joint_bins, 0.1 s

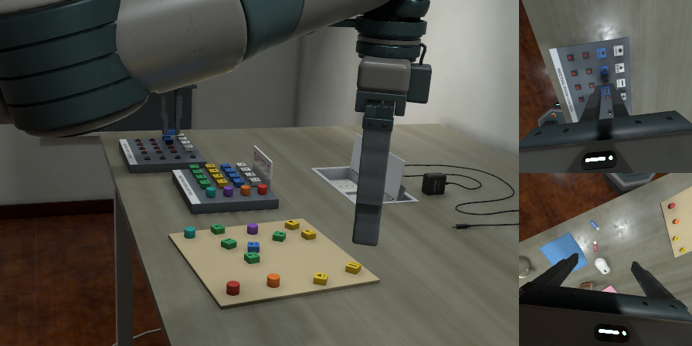R joints 105 44 -88 80 -82 103 -126, 673 -340 283, 0 0 -100, 29 96 0, 128. L joints 74 93 -82 82 92 -83 -87, 403 767 77, 0 0 -100, 97 24 0, 22. Torso joints 611. Base. Camera 491 -1001 534, 9 95 -31, 100 -7 5

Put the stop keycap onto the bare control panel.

128 128 128 128 128 128 128 255 127 128 128 129 128 129 128 0 128 128 128 128
